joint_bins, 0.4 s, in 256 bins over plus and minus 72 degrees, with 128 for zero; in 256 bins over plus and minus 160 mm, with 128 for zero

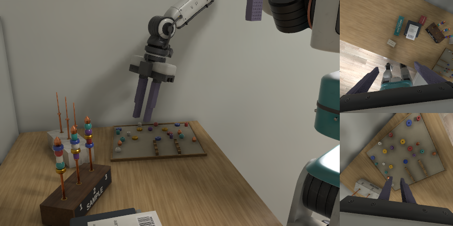R joints 52 127 -86 118 -84 42 -24, 223 -585 98, 24 -7 -97, -25 96 -13, 28. L joints 130 2 -92 77 -50 98 -103, 369 -51 403, 0 0 -100, 0 -100 0, 128. Torso joints 381. Base. Camera 770 158 416, -63 -71 -32, -75 66 0

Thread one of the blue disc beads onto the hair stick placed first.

119 120 134 126 121 149 124 55 128 128 128 128 128 128 128 255 129 128 128 128
